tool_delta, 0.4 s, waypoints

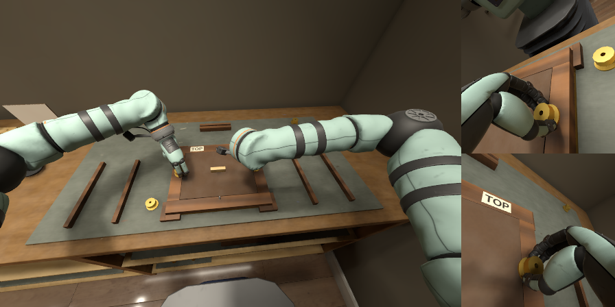R 88 408 312, 0 100 0, 52 0 85, 20, tips 12 24 103, 20 56 105, 5 57 105. L -158 408 288, 0 100 0, -70 0 71, 21, tips 14 -22 104, 20 -55 105, 5 -55 105. Base. Camera 463, 1 75 66, 100 -2 0

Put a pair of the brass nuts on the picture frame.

R499501499501501519485t503510498i499491498m500492498 L501501499501500518485t498486496i498506499m500507498 B500500500
